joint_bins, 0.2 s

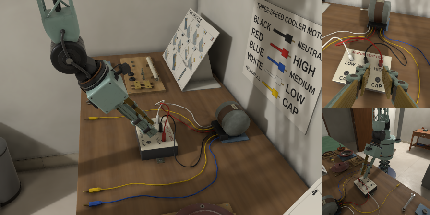R joints -37 41 135 32 -33 0, 661 351 107, 59 8 -81, 8 -100 -4, 34. Torso joints 155. Camera 541 -390 651, 18 82 -54, 98 -21 1

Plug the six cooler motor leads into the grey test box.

130 117 121 126 169 137 49 128
